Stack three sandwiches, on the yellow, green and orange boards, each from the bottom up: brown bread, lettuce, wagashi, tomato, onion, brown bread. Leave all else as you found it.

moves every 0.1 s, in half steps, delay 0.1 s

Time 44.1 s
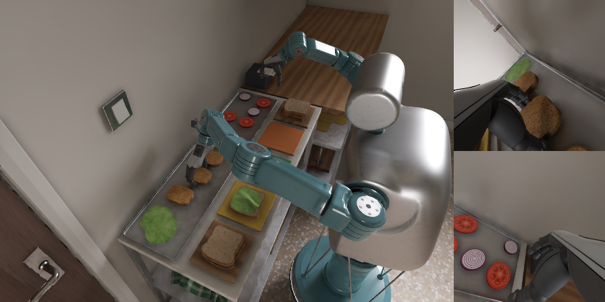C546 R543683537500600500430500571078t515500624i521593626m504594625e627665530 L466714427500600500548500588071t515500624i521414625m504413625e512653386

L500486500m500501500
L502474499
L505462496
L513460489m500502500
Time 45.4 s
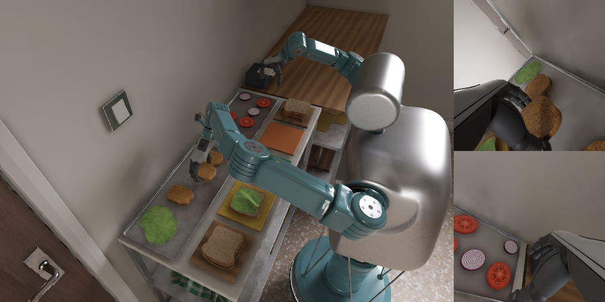C546 R542685536500600499435501576078t515500624i521593626m504594625e624666530 L474704422500600500550500586070t515498625i521414625m504413625e509642375

R490530485496536497500 L578496446500526500500e491446427
R489528487496536497500 L586496440500532500500e501442428
R492526488495536498500 L590496438499534498500e502452428
R492526488494536496500e466502494 L591496436499534498500
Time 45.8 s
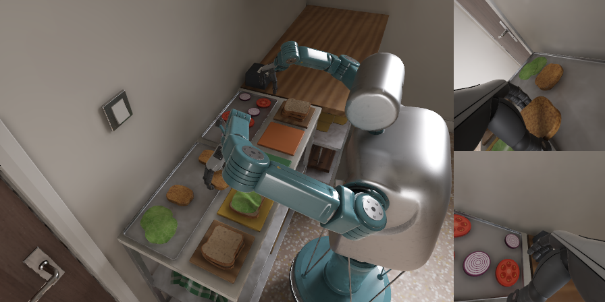C546 R540691533501600495456505590078t515500624i521593626m504594625e617668529 L490703411499600500566501575070t515498625i521414625m504412625e508631360

R490526489494536496500e469494495 L590500438499534498500
R489526487495536498500e471490494 L580504445499528498500
R491530486495534498500e472494493 L567514454499520498500
R491536486495530498500e475496494 L542524473
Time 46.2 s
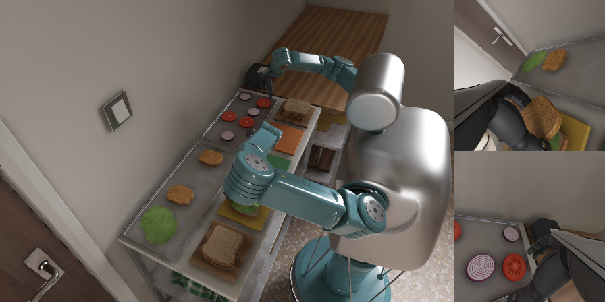C546 R539696531501600491478509597078t515500624i521593626m504594625e612667528 L506703400499600500580501560070t515498625i522414625m504412625e508628351

R492540488495524498500e482498495 L519530489499504498500
R495530494497514499500e489500496 L505522497
R497510499500506500500 L502508499499500498500
hold
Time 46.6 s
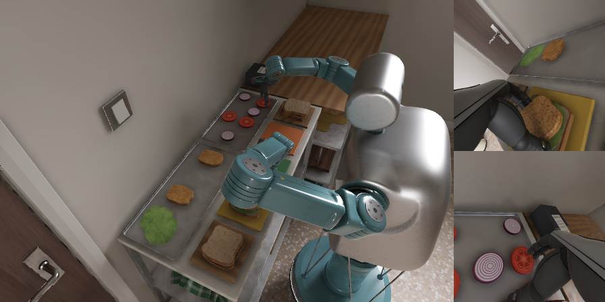C546 R537703529500599488495512599078t515500624i521593626m504594625e608667527 L511708396500600500583500556070t515498625i522414625m504412625e508630350

hold
L498500501
hold
hold
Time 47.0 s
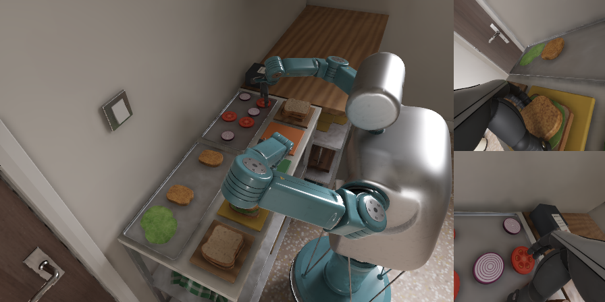C546 R537703529500599488496512599078t515500624i521593626m504594625e608667527 L511709396500600500583500556070t515498625i522414625m504412625e508630351

hold
L498498501
hold
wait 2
R499518498e501498502 Lt500495500i500502500m500501500
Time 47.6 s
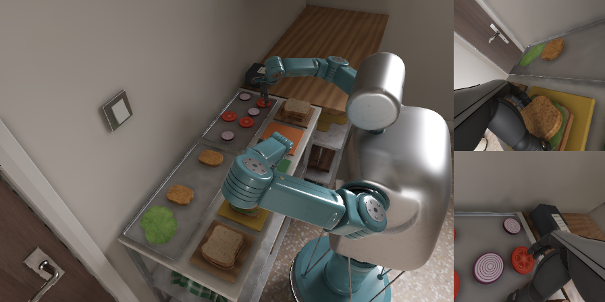C546 R537703529500599488496512599078t515500624i521593626m504594625e608667527 L511708396500600500583500556070t515498625i522414625m504412625e508630350

R496538495e501498502 L500498500t500499500i500497501m500497500
R496542497e500504500 L499492498t500504500i500491501m500492500
R496532497 L498484496t500505500i500490500m500491500
R489520487 L493466486502498499500t500505500
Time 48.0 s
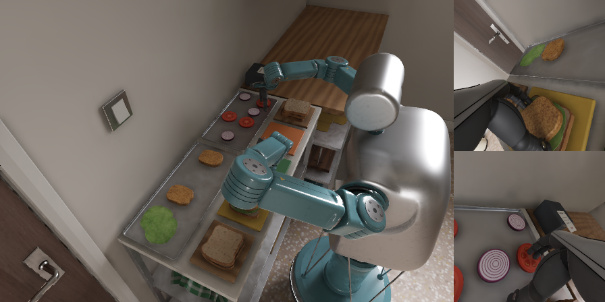C546 R536710528500599488496512599078t515500624i521593626m504594625e608668527 L511707396500600500583500556081t515501625i522406626m504406626e508629349

R481508480 L482450469502494499500
R484496481 L467448441505490496500
R494490496m500499500 L454458420505486493500
R499490521504500500500 L448466407507482492500
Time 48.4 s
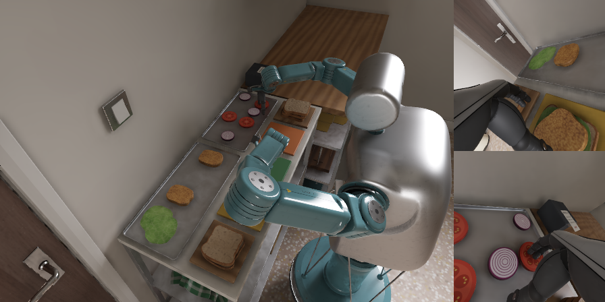C546 R534710525500599488496512599079t515500624i521594626m504594625e605668526 L505697385503600503579496562086t515504624i522403625m504403625e510627331

R501494544513500500500 L449470409507480492500
R502500555516500501500 L458476423507482492500
R503500552516500501500 L467482442505486493500e525518437
R501500533 L482490469501492497500
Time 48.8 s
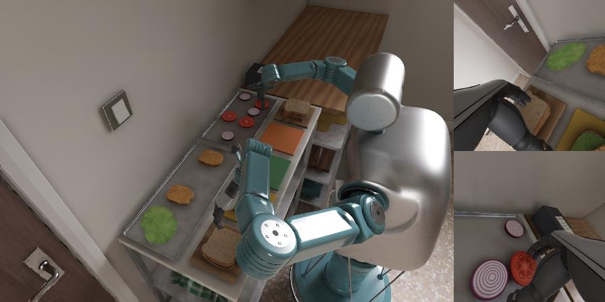C546 R534710535500600498495502600078t515500624i521594626m504593625e607667527 L496692369508599510570487571086t515504624i522403625m504403625e516633310

R500500513504500500500 L495496489500496500500
hold
L498500501
hold
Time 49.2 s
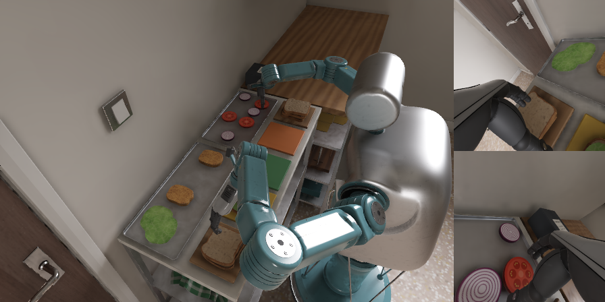C546 R534710537500600500495500600078t515500624i521594626m504593625e607667527 L495691367508599510568487572086t515504624i522403625m504403625e517633309

R502504499
R503514501
R502522504
R501522502
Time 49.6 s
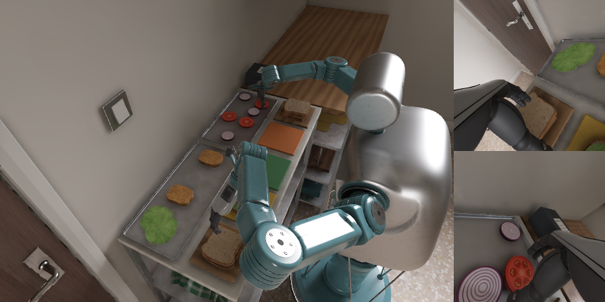C546 R534712537500600500495500600078t515500624i521594626m504593625e608668527 L495691367508599510568487572086t515504624i522403625m504403625e517633309

R501514502
R500506500
hold
hold
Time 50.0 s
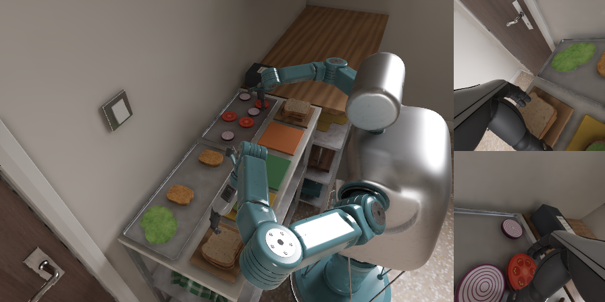C546 R534714538500600500496500600078t515500624i521594626m504593625e608669527 L495691368508599510569487572086t515504624i522403625m504403625e517633309

hold
R500500500t500506500i500495500m500494500 L489494478502496499500
R501500502t500512500i500489500m500489500 L475486454503492496500
R500500500t500512500i500489500m500488500 L462478432505488496500
Rt500502500i500499500m500499500 L458476423505484493500
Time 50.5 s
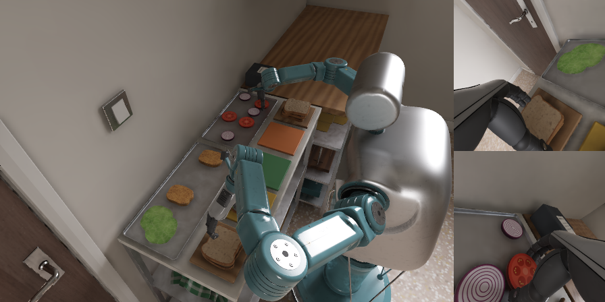C546 R534714538500600500495500600064t515507624i521586626m504585625e608669527 L491689359510599512565485575086t515504624i522403625m504403625e520637302

Rt500506500i500498500m500499500 L459476424505484493500
R500502500498500501500t500507500i500497500m500498500 L464480435505488496500
L479488461
Ri500497500 L493494486500498500500
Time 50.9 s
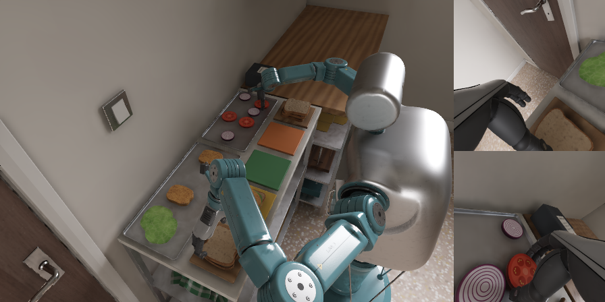C546 R534714538499600500495500600064t515507624i521586625m504586625e608669527 L484685347512598517557479579086t515504624i522403625m504403625e524642295

R500500500506500499500i500497500
R501496497515500499500
R500492496521500501500
R500492496519500502500t500506500
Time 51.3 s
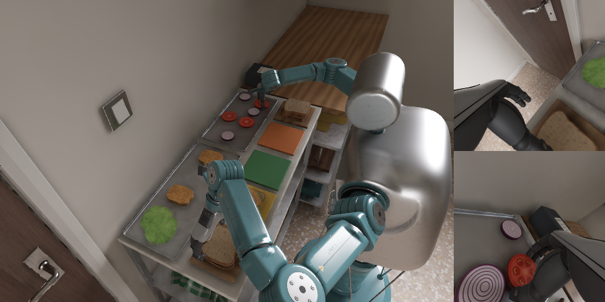C546 R534713537499600508496492600063t515508624i521586625m504585626e607669526 L484684346512598517557480580086t515504624i522403625m504403625e525642294

R499496498512500501500i500497500
Rt500506500
R500500500t500505500i500496500m500497500
Rt500504500m500496500
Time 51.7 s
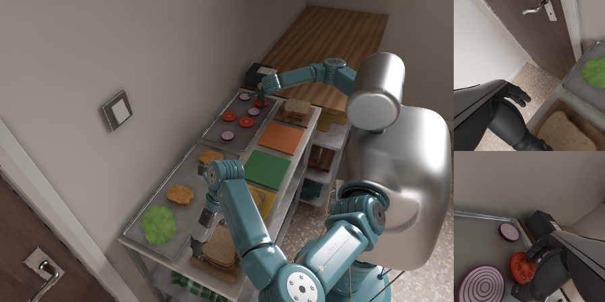C546 R534713537499599513496487599054t515514624i521582625m504583625e607669526 L484684346512598516557480580086t515504624i522403625m504403625e525642294

Rt499500500i500499500m500499500
Rt500498500i500499500m500499500
hold
Rt500496500i500502500m500502500
Rt500491500i500508500m500508500
R500496500497500499500t500487500i500513500m500513500
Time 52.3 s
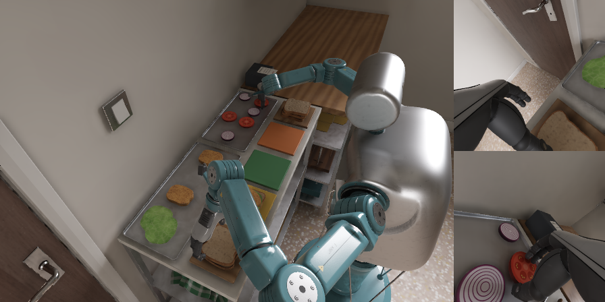C546 R534713537499599513496487599054t515513624i521581626m504582626e607669526 L484684347512598516557480580086t515504624i522403625m504403625e525642294

R499486503486500498500m500510500
R500476504475500499500
R500480504479500499500
hold
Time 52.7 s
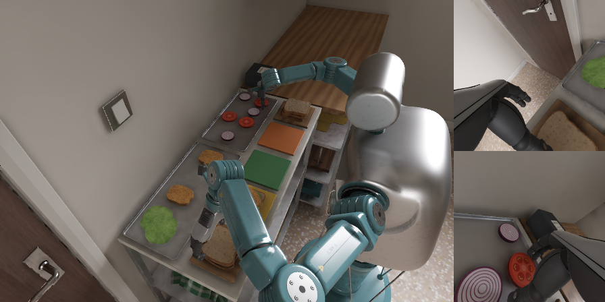C546 R534710538500600502496498600077t515501624i521593626m504593626e608667527 L484684347512598516557480579086t515504624i522403625m504403625e525642294

hold
R499500498500500500500
hold
R501500493496500500500
R499500480491500500500
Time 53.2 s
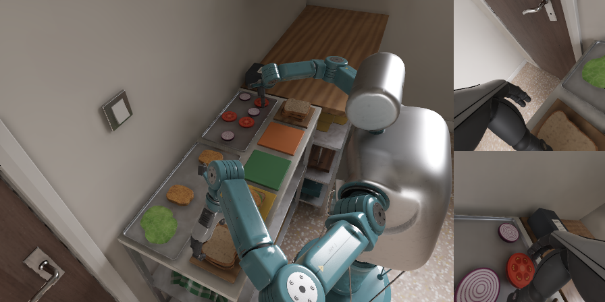C546 R534709537500600500496500600078t515500624i521593626m504593626e607667527 L484684347512598516557480580086t515504624i522403625m504403625e525642294

R501502470487500500500
R500502464484500499500
R500506469486500498500
R499512480491500500500
